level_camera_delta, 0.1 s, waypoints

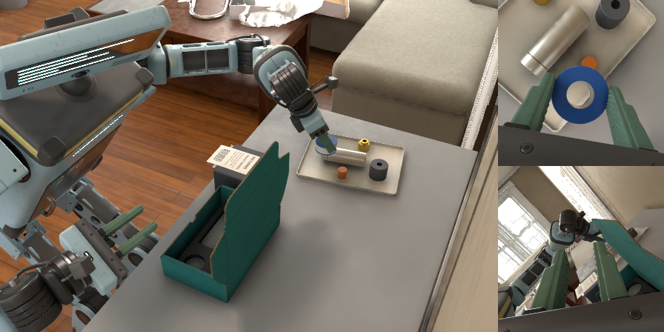R -187 639 614, 70 -9 70, 65 48 -59, 26. L 177 827 1061, 48 87 10, 20 1 -98, 51. Base. Camera 949, -1 65 76, 100 2 0

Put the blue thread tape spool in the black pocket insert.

R499500500 L470499489500497501498 B500500500
